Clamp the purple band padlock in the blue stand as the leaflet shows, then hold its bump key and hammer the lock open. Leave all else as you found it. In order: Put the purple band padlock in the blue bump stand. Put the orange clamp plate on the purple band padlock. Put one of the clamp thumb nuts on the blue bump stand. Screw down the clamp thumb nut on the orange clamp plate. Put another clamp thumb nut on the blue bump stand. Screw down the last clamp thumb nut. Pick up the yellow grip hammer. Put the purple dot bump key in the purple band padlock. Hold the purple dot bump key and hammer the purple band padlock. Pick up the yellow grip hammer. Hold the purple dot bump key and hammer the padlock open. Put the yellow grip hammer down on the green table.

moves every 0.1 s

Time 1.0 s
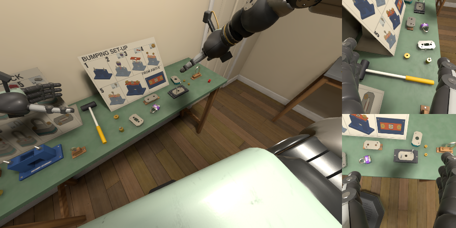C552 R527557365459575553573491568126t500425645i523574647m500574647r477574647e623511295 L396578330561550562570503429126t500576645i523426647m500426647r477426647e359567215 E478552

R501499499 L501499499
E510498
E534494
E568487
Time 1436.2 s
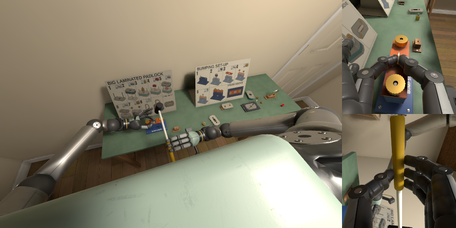C558 R500634290407489466518403482011t500484645i523515646m500514647r477513647e623585297 L472661337588535530531503405000t500506644i523422645m500493646r477422646e388612246 E484558

R483529501491498497500
R486532501490498497500 Lt500481490m500532479
R494512500
R500500498500500500500
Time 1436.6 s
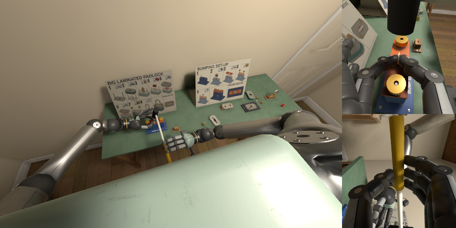C558 R496644290407488465515401493011t500484645i523515646m500514647r477513647e618593298 L473661337589535530531503405000t500507644i523422645m500494645r477422646e389612245 E484558

hold
R501494498502500501500
R501476495508500503500e507486504
R497457492514501506500e512478504
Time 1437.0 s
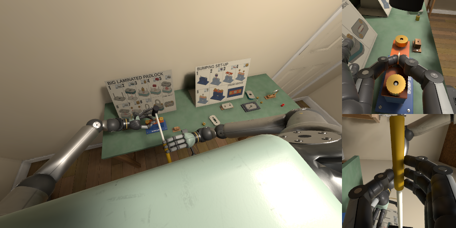C558 R496637289407487465519403486011t500484645i523515646m500514647r477513647e619590298 L472661337589535530531503405000t500507644i523422645m500494645r477422646e389612245 E484558

R482444490518502507500
R471450491517503506500
R481482494506501503500
R499523499493498498500
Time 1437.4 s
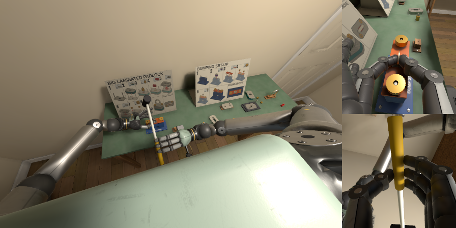C558 R488625287407487465524407473011t500484645i523515646m500514647r477513647e621586300 L473661337589535530531503405000t500507644i523422645m500494645r477422646e389612246 E484558

R515559506482496494500
R523579512475495492500
R526589514472494490500
R522547509485497495500
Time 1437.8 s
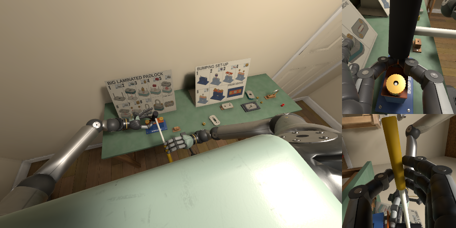C558 R498657292408485463513401508012t500484645i523511645m500514647r477517648e612598298 L472661337588535530531503405000t500507644i523422645m500494645r477422646e388612245 E484558

R515473499509502502500i500491497r500484493e519475501
R512423493524505507500i500494498r500480491e540445500
R504432493521505507500t500523489i500488496r500487495
R488492496502500501500
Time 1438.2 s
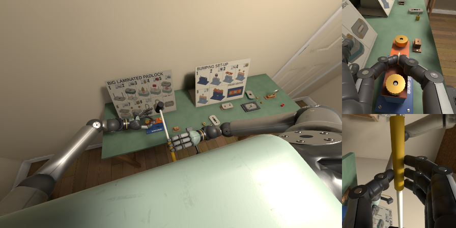C558 R501634290407487464520404483011t500484645i523515646m500514647r477513647e623584298 L472661337588535531531503405000t500507644i523422645m500493646r477422646e388612246 E484558

R478533500490497497500
R484527501492498498500
hold
hold
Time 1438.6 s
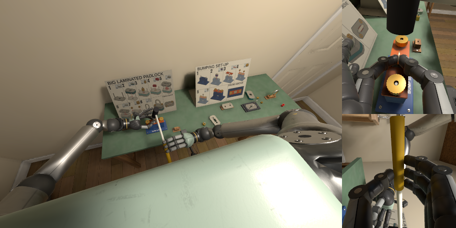C558 R496644291408486463518402494011t500484645i523515646m500514647r477513647e617593299 L473661337589535530531503405000t500507644i523422645m500494646r477422646e389612245 E484558

R501499497500500500500
hold
L499499500500502500500
R499499499501500500500 L499499501500508500500
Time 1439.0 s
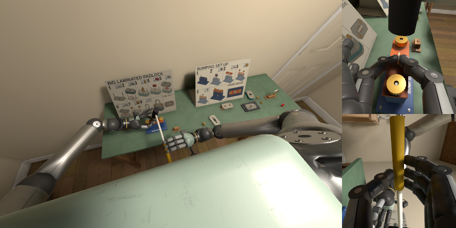C558 R496644291408486464518402494011t500484645i523515646m500514647r477513647e617593299 L472661337589535528529503404000t500507644i523422645m500494645r477422646e389612246 E484558

L499499501500511500500
hold
hold
hold
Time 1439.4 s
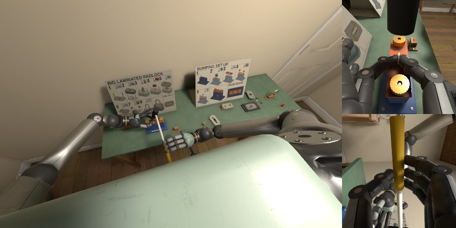C558 R496644290408486463518402494011t500484645i523515646m500514647r477513647e617593299 L472661337591535520521503402000t500507644i523422645m500494645r477422646e389609253 E484558

R501478495508501502500
R499457492515502505500
R483445490519503506500i500486494r500489495
R469448490517503506500
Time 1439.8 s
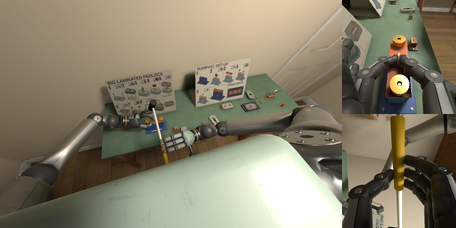C558 R491626288408487464523407473011t500484645i523515646m500514647r477513647e621586299 L472661338591536521521503402000t500507644i523422645m500494645r477422646e389609253 E484558

R478479494507501503500
R497520499494499498500e490510505
R514556506483497494500i500488496r500487495 Lt500480489m500531480
R524578512476495492500
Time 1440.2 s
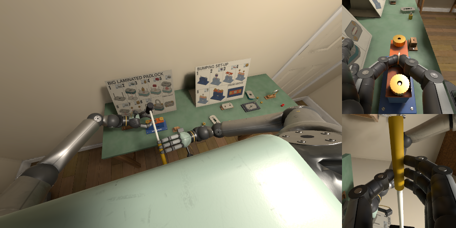C558 R491638289408487463520403486011t500484645i523515646m500514647r477513647e618590301 L472661338591535521521503402000t500507644i523422645m500494645r477422646e390609253 E484558

R528587514473494491500
R525555510483496494500
R518483502505501501500
R514430495522505506500i500493497r500481492
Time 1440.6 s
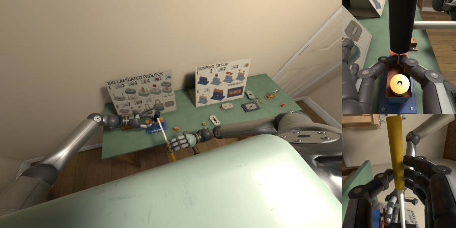C558 R501648292408486462517401497011t500484645i523515647m500514647r477512647e615595299 L472661337591535520521503402000t500507645i523422645m500494646r477422646e390609253 E484558

R508423492523505508500i500489495r500486494 L500499499501503500500
R491479494506501503500i500486494r500489495e503492503 L500499501501511500500
R476530499491498497500 L500499502500516500500
R480532501490498497500 L500499503499511500500
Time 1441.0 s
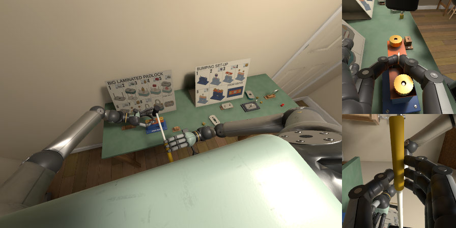C558 R496643291408486463518402492011t500484645i523515646m500514647r477513647e618590300 L472661338593535506505503400000t500507645i523422645m500494645r477422646e392605264 E484558

R493511500
hold
Lt500478488m500529481
hold
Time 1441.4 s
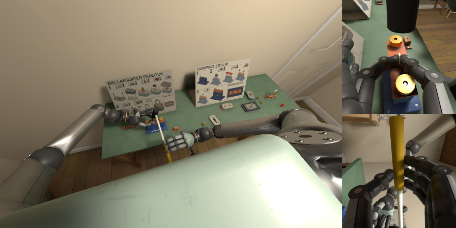C558 R496644291408486463518402493011t500484645i523515646m500514647r477513647e616593300 L472661338593535505504503400000t500508645i523422645m500495645r477422646e393604266 E484558

hold
L500499499
hold
R500499499
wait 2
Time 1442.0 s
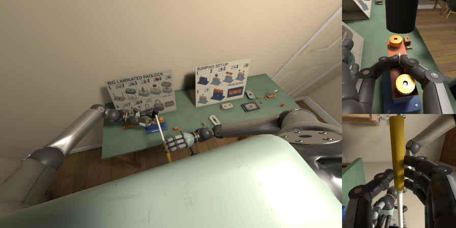C558 R496644291408486463518402493011t500484645i523515646m500514647r477513647e616592300 L472661338593535505504503400000t500508645i523422645m500495645r477422646e393604266 E484558

R500481496507501499500 L501500496500487500500
R501462493513502499500 L501500494500473500500e484527432
R489450490516503501500 L499499493501475500500e488520441
R470446489518503504500
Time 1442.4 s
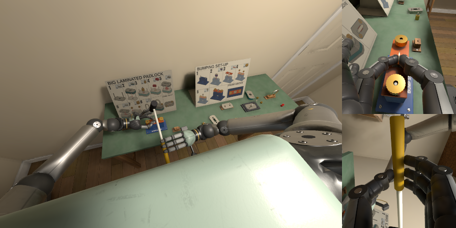C558 R492628288407492464517405475011t500484645i523515646m500514647r477513646e622584300 L472661338588536531532504405000t500507645i523422645m500493646r477422646e388611247 E484558

R471466494511502504500 L500499499500499499500
R488504498499500500500 L499499500500504499500
R508544503487497496500 L499499500500506500500
R523570509478495493500 L500499500500506500500
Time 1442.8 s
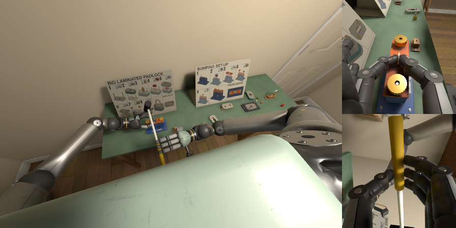C558 R490635288408492463516403482011t500484645i523515646m500514647r477513647e619587301 L473661337590535526526503404000t500507645i523422645m500494646r477422646e388610248 E484558

R529584513473495491500e478530501 L500499500500505500500
R529576513476495492500 L499499500500506500500
R522509506498499499500 L500499501500511500500
R517444497518504505500i500493497r500481493 L500499502500516500500
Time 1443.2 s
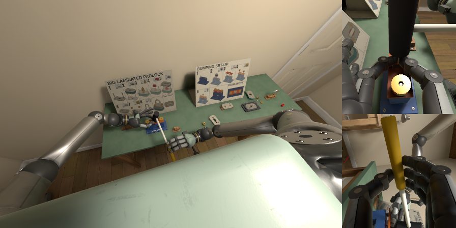C558 R501650292408490461511401499011t500484645i523514646m500514647r477514647e614595300 L473661337593535513513503401000t500507645i523422645m500494646r477422646e390607256 E484558

R513414493526506508500 L500498502500518501500
R497459494512502504500i500487495r500489496 L500498502500512501500
R477521497494498498500
R476536499489498497500r500487495
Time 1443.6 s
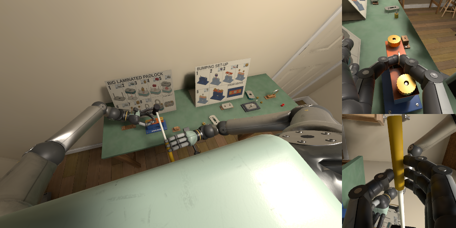C558 R497642291408492462513401490011t500484645i523515646m500514647r477513647e620586300 L472661338593536500499503400000t500507645i523422645m500494646r477422646e393601270 E484558

R487516499
hold
hold
hold
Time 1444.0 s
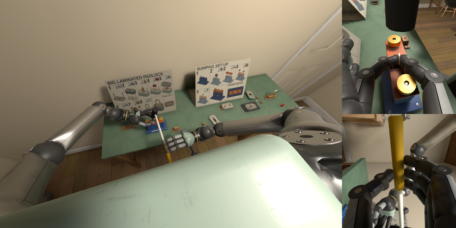C558 R496643291408491462513401492011t500484645i523515646m500514647r477513647e618590300 L472661338593536500499503400000t500507645i523422645m500494645r477422646e394601270 E484558

R500500500
R500495499502500501500 L500499499501496500500
R500481496505501502500 L501499496501484500500
R501470493508502503500 L500500494501474500500e481527433
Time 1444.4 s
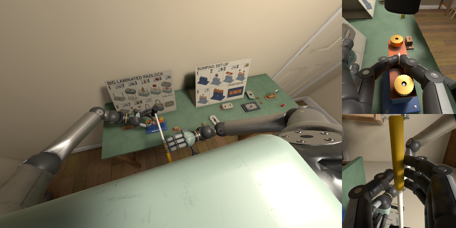C558 R496638290408491463514402488011t500484645i523515646m500514647r477513647e619588299 L473661337592536515514503401000t500508645i523422645m500494645r477422646e391605261 E484558

R494461491512503504500 L499499493500474500500e483518439
R477452490515503506500e503487506 L499498496500484499500e492507467
R470459493513502505500 L500499499500497499500
R483493497503500501500 L499499501500508499500
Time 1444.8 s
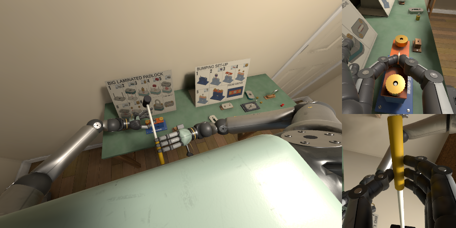C558 R487623287407492465519407470011t500484645i523514646m500514647r477513647e621583302 L472661337589535529530503405000t500507645i523422645m500494646r477422646e387610247 E484558

R502531501491498497500 L499499501500512500500
R518563508480496494500 L500498500500508500500
R526581512474495491500
R529585513473495490500 L499498499500501500500
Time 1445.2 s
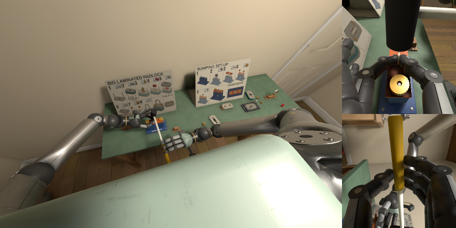C558 R495651291408490462510401502011t500484645i523514646m500514647r477514647e615593300 L472661337591535520520503402000t500507645i523422645m500494646r477422646e387607254 E484558

R524533507490498496500 L499499500501506500500
R517460499513502504500t500522489i500492497m500487495r500481492 L500499501501513500500
R514417493526505508500e543441494 L500499502500516500500
R503441493518504506500i500488495r500488495 L500498502500514500500
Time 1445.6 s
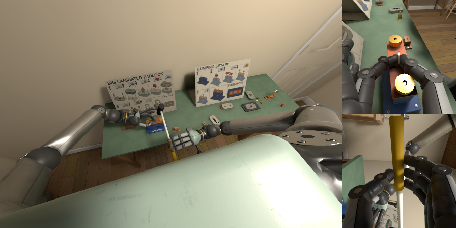C558 R503635291407492463515402484011t500484645i523515646m500514647r477513647e623584298 L472661338594535503502503400000t500507645i523422645m500494646r477422646e391602266 E484558

R483505496498500500500
R476535499489498497500
R484523499493498498500
hold
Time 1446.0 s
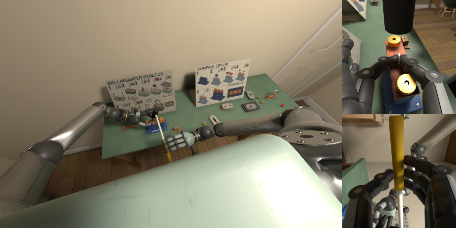C558 R496644291408490462513401494011t500484645i523515646m500514647r477513647e618590300 L473661338594535500499503400000t500507645i523422645m500494646r477422646e393600270 E484558

hold
hold
hold
R500485497505501500500 L501499497500487500500
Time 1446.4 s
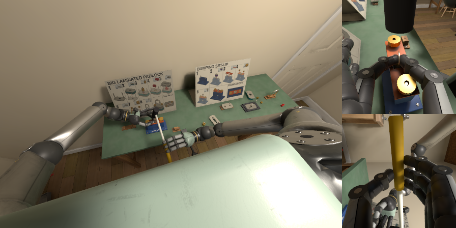C558 R496643290408491463513401493011t500484645i523515646m500514647r477513647e617590300 L472661338594535502501503400000t500508645i523422645m500495645r477422646e393600270 E484558

R501470494511502500500 L500500495500474500500t500478487m500529482e478529433
R497461491514502501500 L499499493501471500500e480522433
R479453490516503504500 L499498495500482500500e489509461
R467453492515503505500
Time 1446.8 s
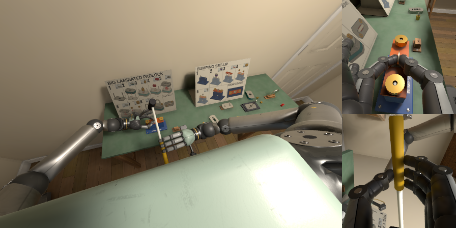C558 R490625288406495465515405472011t500484645i523515646m500514647r477513647e623582300 L472661338588536531532503405000t500507644i523422645m500493646r477422646e385608248 E484558

R478484495505500502500
R498523499493498498500 L499499499501501499500
R516559507482497494500e486519503 L500499500501506500500
R526580512475495492500 L500499501500512500500
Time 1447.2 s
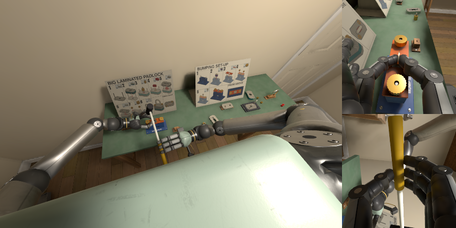C558 R492639289407495463511401487011t500484645i523515646m500514647r477513647e619587302 L473661338590535526526504404000t500507644i523422645m500493646r477422646e386608249 E484558

R529586516473494491500 L500499502500515500500
R527548511485497494500 L499499502500515500500
R520473501509502502500i500491496r500483493 L499499502500514500500
R517423493524505507500i500495498r500479492 L500499501500513501500
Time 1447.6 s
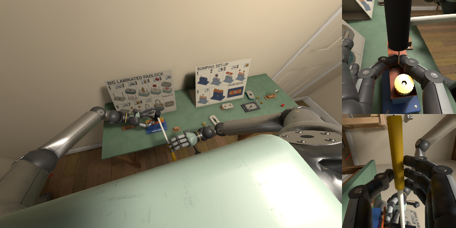C558 R502646292408494461509401494011t500484645i523515646m500514647r477512646e618590300 L472661337594535506505503400000t500507645i523422645m500494646r477422646e389602263 E484558

R507430492521504507500i500489496r500486494 L500498501500511501500
R485492495502500501500i500487495r500489496 L500498501500506500500
R472532499490498497500e472534515
R479527499i500489496r500487495
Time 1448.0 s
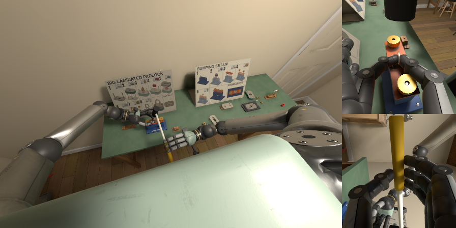C558 R496643291408494462509401492011t500484645i523515646m500514647r477513647e620586301 L472661338594535498497503400000t500507645i523422645m500494646r477422646e393598272 E484558

R493508499498500499500
R500501498500500500500
R501499498
hold
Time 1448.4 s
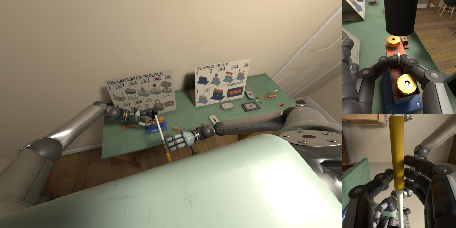C558 R496643291408494462509401492011t500484645i523515646m500514647r477513647e618589301 L472661338594535499498503400000t500507645i523422645m500494646r477422646e392598272 E484558

hold
R501485497506501501500 L501500497501487500500
R503471494510502502500 L502500495501474500500e478530433
R500463491513502503500 L502499494500472500500e482524435
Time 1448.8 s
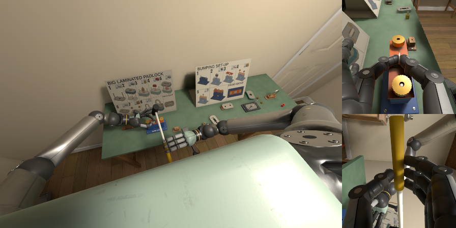C558 R497636289407496463511402483011t500484645i523515646m500514647r477513647e622584300 L473661337591535521521504402000t500508645i523422645m500494645r477422646e388605257 E484558

R482452491516503505500 L501499497500489500500e494507477
R466449492517503506500 L501499501500507500500
R476482496506501503500 L501499503500510499500
R497524500493498498500
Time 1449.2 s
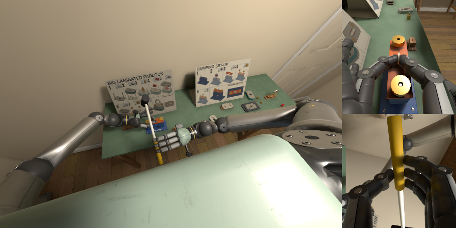C558 R487624287407497465515406470011t500484645i523515646m500514647r477513647e622582302 L473661337592535517517503402000t500507644i523422645m500494646r477422646e387605257 E484558

R516559505482496494500
R527578511475495492500
R531587516473495491500e475533502
R529555512483497494500e486517502
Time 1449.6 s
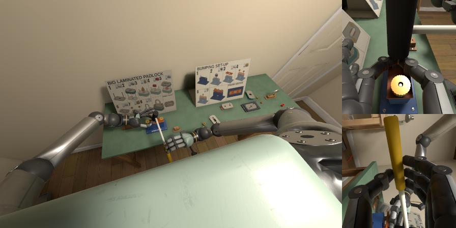C558 R498656292409494460505400505012t500485645i523512645m500514647r477517648e614593302 L473661338592535518518503402000t500507644i523422645m500494646r477422646e387604257 E484558

R523483503506501501500r500485494
R518427495523505506500i500494498r500480492
R509426492522505507500i500490496m500486494r500485493 L501499500500502501500
R487484494505501502500i500487495r500489496 L500499501500511500500
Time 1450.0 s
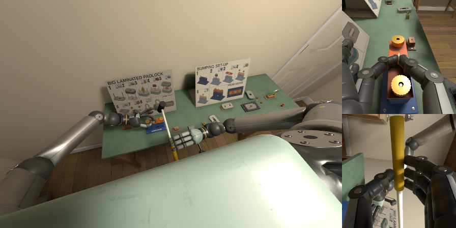C558 R503634292407497464511402481011t500485645i523515646m500514647r477513647e626578299 L472661338592536515514503401000t500507644i523422645m500493646r477422646e387604259 E484558

R471531499490497497500 L499499502500517500500
R477530501 L499499503500512500500
R492510500497499499500
hold
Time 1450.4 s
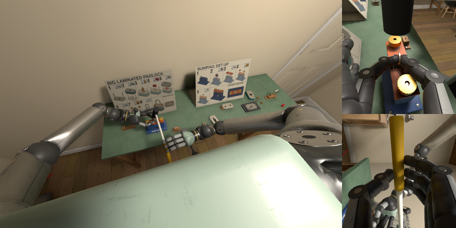C558 R496644291408496461508401492011t500484645i523515646m500514647r477513647e618588301 L473661337594535501500503400000t500508645i523422645m500495645r477422646e391599269 E484558

hold
hold
hold
L499498500
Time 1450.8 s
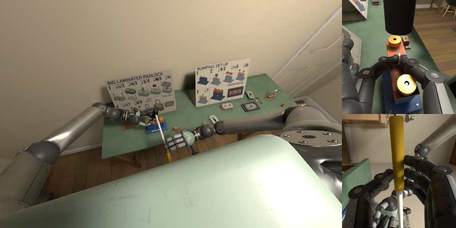C558 R496644291408496461508401492011t500484645i523515646m500514647r477513647e618588301 L472661338594535502500503400000t500508645i523422645m500495645r477422646e391599270 E484558

hold
hold
R502482496507501501500 L499500497500486500500
R503465493512502501500 L498500494500472500500e476525431
R492454489516503502500 L496498494501476500500m500527483e480513447
